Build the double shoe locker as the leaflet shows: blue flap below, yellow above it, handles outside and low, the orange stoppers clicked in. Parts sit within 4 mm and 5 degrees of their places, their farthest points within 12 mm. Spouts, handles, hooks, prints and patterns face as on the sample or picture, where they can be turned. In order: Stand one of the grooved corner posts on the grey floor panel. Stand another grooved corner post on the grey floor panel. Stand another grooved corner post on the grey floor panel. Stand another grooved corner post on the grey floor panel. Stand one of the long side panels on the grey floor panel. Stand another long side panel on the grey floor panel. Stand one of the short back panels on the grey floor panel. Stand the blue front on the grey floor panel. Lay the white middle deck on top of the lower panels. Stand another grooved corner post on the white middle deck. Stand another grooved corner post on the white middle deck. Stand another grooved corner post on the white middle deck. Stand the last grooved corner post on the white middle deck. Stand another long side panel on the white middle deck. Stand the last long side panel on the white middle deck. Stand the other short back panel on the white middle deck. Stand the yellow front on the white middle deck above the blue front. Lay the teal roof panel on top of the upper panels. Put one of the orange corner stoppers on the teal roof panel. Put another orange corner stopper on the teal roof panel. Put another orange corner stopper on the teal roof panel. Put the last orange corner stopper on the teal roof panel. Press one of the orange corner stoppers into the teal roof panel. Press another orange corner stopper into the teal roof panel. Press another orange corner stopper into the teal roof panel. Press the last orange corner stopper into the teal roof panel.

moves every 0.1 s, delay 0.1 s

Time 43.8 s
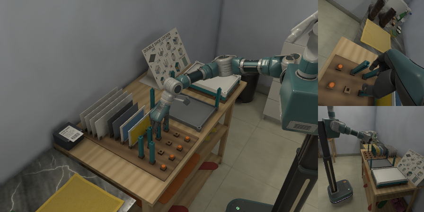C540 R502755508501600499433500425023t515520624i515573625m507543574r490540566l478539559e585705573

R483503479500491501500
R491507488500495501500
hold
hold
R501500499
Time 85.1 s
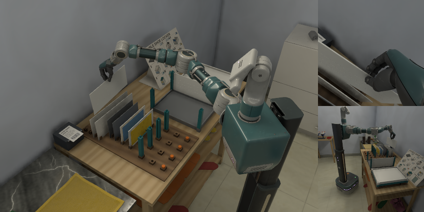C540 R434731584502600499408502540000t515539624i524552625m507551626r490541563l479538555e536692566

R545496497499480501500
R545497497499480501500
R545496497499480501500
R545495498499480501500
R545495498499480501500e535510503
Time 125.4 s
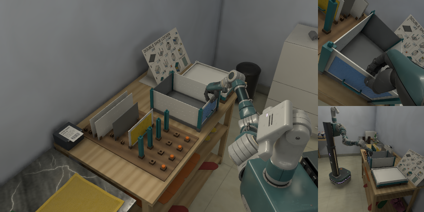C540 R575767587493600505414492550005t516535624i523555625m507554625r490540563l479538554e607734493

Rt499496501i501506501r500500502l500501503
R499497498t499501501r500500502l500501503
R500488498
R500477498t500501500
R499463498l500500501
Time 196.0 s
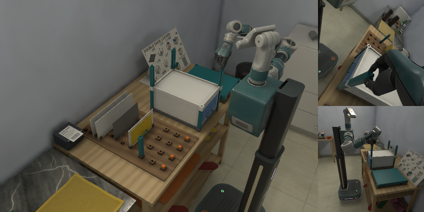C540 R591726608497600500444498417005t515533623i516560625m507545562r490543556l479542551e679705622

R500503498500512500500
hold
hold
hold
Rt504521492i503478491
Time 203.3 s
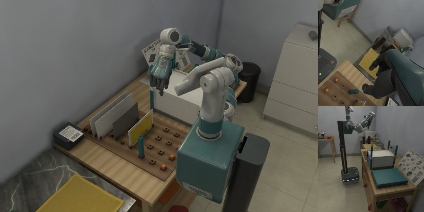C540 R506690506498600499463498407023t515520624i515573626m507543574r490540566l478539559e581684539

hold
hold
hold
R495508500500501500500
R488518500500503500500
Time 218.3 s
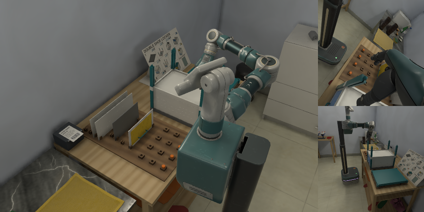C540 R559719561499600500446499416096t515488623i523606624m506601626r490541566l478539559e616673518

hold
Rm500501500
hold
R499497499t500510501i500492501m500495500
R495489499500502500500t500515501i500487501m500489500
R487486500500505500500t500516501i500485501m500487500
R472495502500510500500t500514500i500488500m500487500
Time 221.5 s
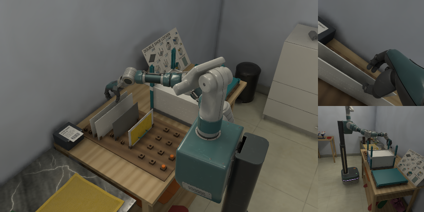C540 R435761576492600503415492552034t515522624i524572626m506572626r490540566l479539559e539706537

R499505500
hold
hold
R500499498
hold
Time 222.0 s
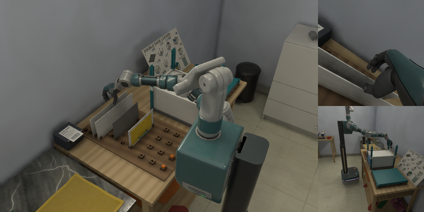C540 R432764577492600504417491555034t515522624i524572626m506572626r490540566l479539559e536707536

hold
hold
R501498498
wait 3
R498504500499501498500t500504500i500495500m500495500
R496510502497501495500t500505500i500494500m500494500
R493515502496500493500t500505500i500494499m500494499
R493516502496499493500t500504500i500494499m500494499
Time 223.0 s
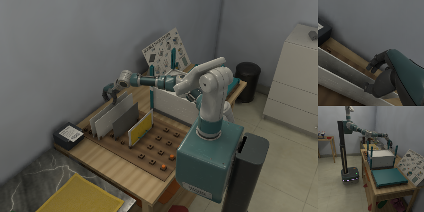C540 R432766577495600502417495556028t515525624i524568626m506568626r490540566l479539559e532708535

R496516500497500495500t500504500i500495500m500494500
R500513499t500504500
R502507498t500504500i500496500m500495500
R502502499t500504500i500495500m500495500
Rt500504500i500495500m500495500
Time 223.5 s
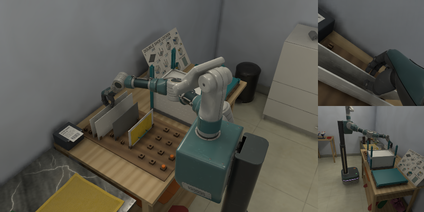C540 R430774578503600497417504556015t515531624i524561625m506560625r490540566l479539559e524710531

Rt500504500i500495500m500495500
Rt500504500i500495500m500495500
Rt500504500i500495500m500495500
Rt500505500i500495500
Rt501507498i499496499m500496498r500500499
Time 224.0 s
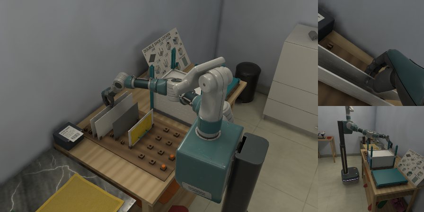C540 R430774578503600498417503556002t515536625i524553626m506553626r490540566l479539559e524710531

Rt503523490i497490495m499489493r500500497l500501498
Rt505536480i495483490m498483488l500500497
Rt506539476i495481489m498481487r500500497l501500497
Rt506539477i495480490m497480487r500500497l501501498
R501497497r500500497l501501498
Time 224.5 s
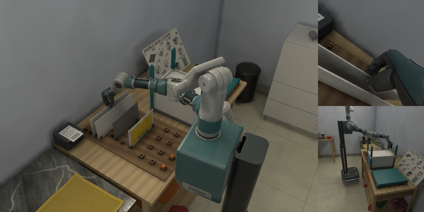C540 R430774578503600498417503556000t515539624i524551625m506551625r490540564l479539557e524710531

Rr500500497l500500498
Rr500500497l500500498
hold
Rr500501497l500501498
hold
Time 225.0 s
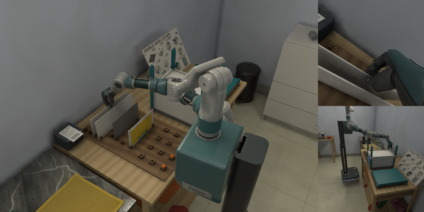C540 R430774578502600498417503556000t515539624i523551625m507551625r490540559l479540554e524710531

Rl502498501
hold
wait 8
R502490498
R502481498e501489504
R502471499
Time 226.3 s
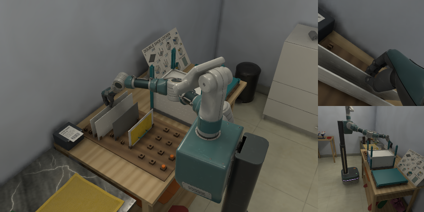C540 R430773578503600498417503556000t515539624i523551625m507551625r490541558l480538554e524709531

R501464498
R501454498
R500446498
R501442498
R501442497
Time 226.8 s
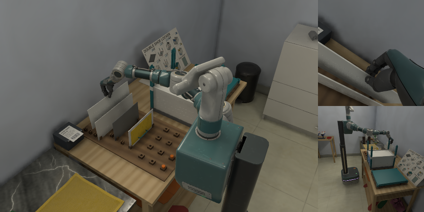C540 R430753578502600498417503556000t515540624i523551625m507551625r490541558l480538554e527701535

R501442498
R501442498e493473500
R501442498
R502442498
R502442498
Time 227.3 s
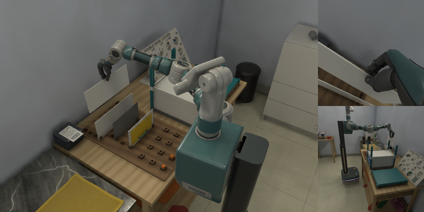C540 R430724578503600498417503556000t515540624i523551625m507551625r490541558l480538554e526688536

R503442499500501500500
R509444501500503500500
R518448504500506500500
R530456510501510500500e513478502
R541465515501514500500
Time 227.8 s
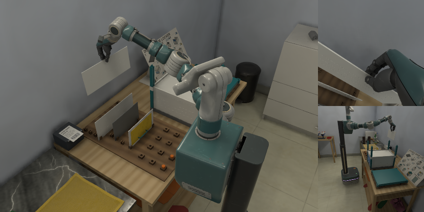C540 R433696579502600498420503559000t515540624i523551625m507551625r490541558l480538554e524675534

R549478518501516500500
R551488518501518500500
R552495519502519500500
R552497518502519500500
R553498518501518500500
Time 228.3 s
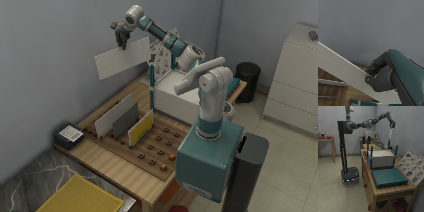C540 R457685590501600499440501580000t515540624i523551625m507551625r490541558l480538554e540672539

R553497519501518500500
R553497519501519500500
R552497519501519500500e528501501
R553498519501519499500e526501500
R553497519502518499500e526502499
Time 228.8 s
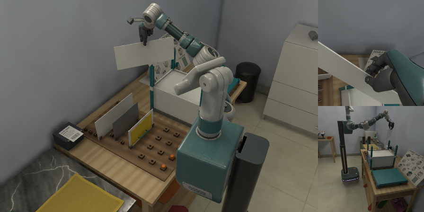C540 R484684601501600501469499595000t515540624i523551625m507551625r490541558l480538554e557675541

R553498519502518500500
R552497519501519500500
R552497519501519500500
R552497519502519500500
R553498519502518500500
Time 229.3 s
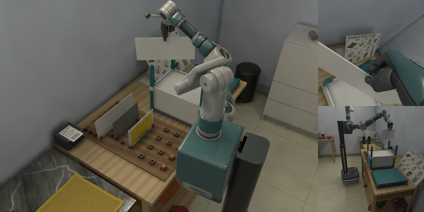C540 R511683612502600503502497600000t515540624i523551625m507551625r490541558l480538554e569676541

R553497519501518500500
R553497519501519500500
R552498519502519500500
R551498518502518500500
R549498517502517500500
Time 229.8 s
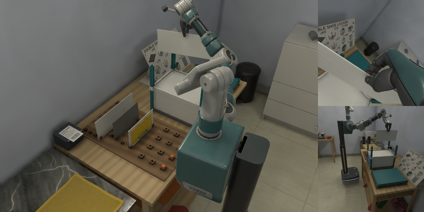C540 R538683623502600505535495594000t515540624i523551625m507551625r490541558l480538554e575677540

R543501515501515499500
R534506511501512499500
R519510506501507499500
R508511501501503500500
R501507498
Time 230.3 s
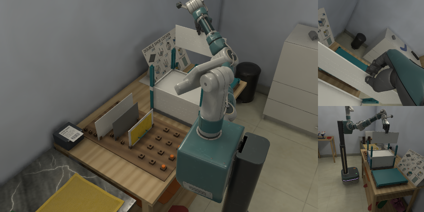C540 R557685631504600505555493583000t515540624i523551625m507551625r490541558l480538554e576676540

hold
hold
hold
hold
R500500499500499501500
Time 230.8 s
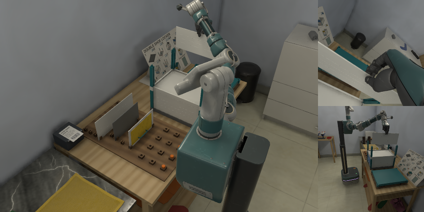C540 R558687631504600506556493583000t515540624i523551625m507551625r490541558l480538554e577677539

R500503500501497501500
R500506500501497501500
R500508500500497501500
R500507499
R500506498
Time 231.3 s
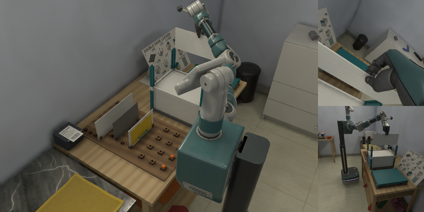C540 R557690632502600506553494585000t515540624i523551625m507551625r490541558l480538554e578678539

R500503497
R500501498
hold
hold
R501501497501500501500
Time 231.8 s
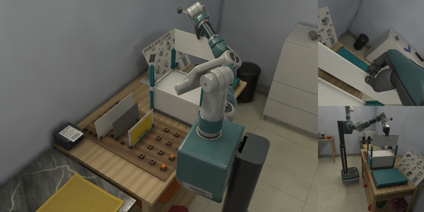C540 R557692632502600506552494585000t515540624i523551625m507551625r490541558l480538554e579679539

R501503497501500502500
R502504497
R501504498
hold
hold
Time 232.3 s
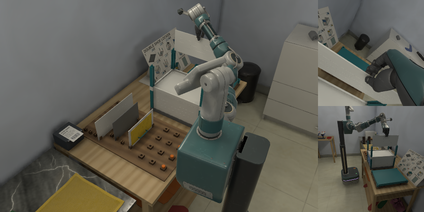C540 R557694632500600507552494585000t515540624i523551625m507551625r490541558l480538554e581680538

hold
R501506497
R501515497
R501525498
R501530498
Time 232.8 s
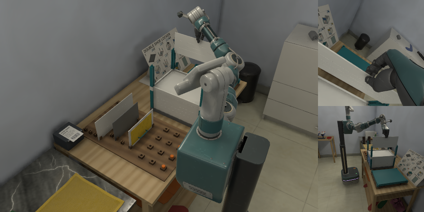C540 R557699632500600507552494585000t515540624i523551625m507551625r490541558l480538554e583681538

R501533498
R501534498
R500534498
R501534498
R500530498
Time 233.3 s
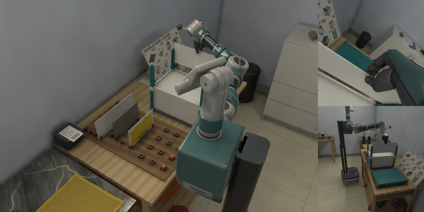C540 R557717632500600507552494585000t515540624i523551625m507551625r490541558l480538554e588685536

R500524498
R501517498
R501511498
hold
hold
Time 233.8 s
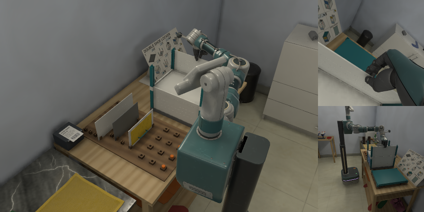C540 R557727632500600507552494585000t515540624i523551625m507551625r490541558l480538554e590686536

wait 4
R500500498
hold
hold
Rt503521491i498489495m499490494l500500501
Rt500499500i500499500m500499500l500500501
Ri500501500m500501500l501500500
Rt499499500i499502500m499502500l501500500
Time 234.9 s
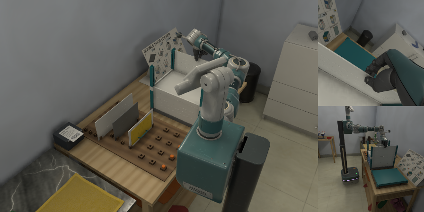C540 R557727632500600507552495585000t516538624i524552626m507552625r490541558l479538554e590686536

Rt500499500i500502500m500502500
Rt500498500i500503500m500503500
Rt500492500i500510500m500510500r500500502l500500502
Rt500491500i500510500m499511500r500499504
Rt500494500l500501504
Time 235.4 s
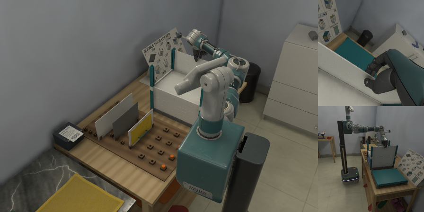C540 R557728632500600507552495585011t515533624i524559626m507559625r490541559l479538555e590686536

Rl500500503
Rr500500502l500501503
Rr500500502
R500495498r500500502
R500489498r500500502
R500480498r500500502
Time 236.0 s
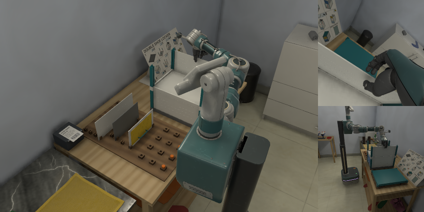C540 R557727632500600507552495585021t515528624i524564626m506565625r490540563l479539559e590686536

R501472498r500500502
R501469498
R501472498
R500478498
R500484498
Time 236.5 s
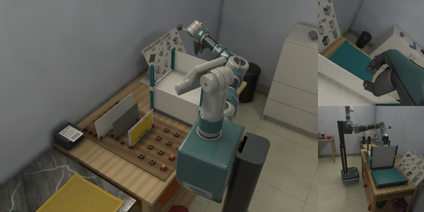C540 R557715632500600507552495585021t515528624i524564626m506565625r490540566l479539559e588685536

R500490498
hold
hold
hold
hold
R501498498
